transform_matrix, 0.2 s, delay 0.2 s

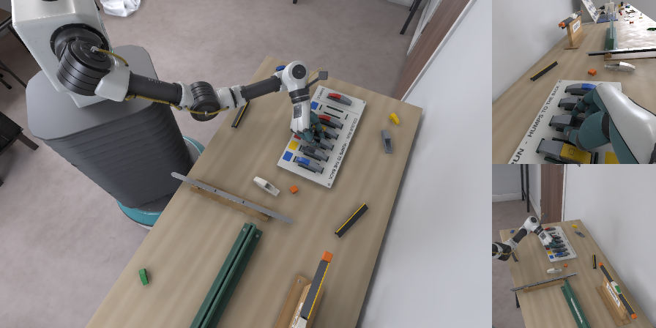R 602 -429 30, 44 -57 -69, -79 -62 1, 8, tips 15 32 124, 15 66 125, 7 44 63, -10 42 56, -22 42 51. Base. Camera 222 -798 825, 14 43 -89, 92 -38 -4
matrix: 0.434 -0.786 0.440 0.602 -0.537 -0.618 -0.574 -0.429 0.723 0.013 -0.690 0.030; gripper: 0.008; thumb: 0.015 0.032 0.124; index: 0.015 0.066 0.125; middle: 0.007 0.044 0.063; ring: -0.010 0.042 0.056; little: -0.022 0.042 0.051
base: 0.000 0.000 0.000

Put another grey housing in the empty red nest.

matrix: 0.433 -0.786 0.441 0.603 -0.537 -0.618 -0.574 -0.430 0.724 0.012 -0.690 0.030; gripper: 0.013; thumb: 0.015 0.029 0.124; index: 0.015 0.070 0.125; middle: 0.007 0.044 0.062
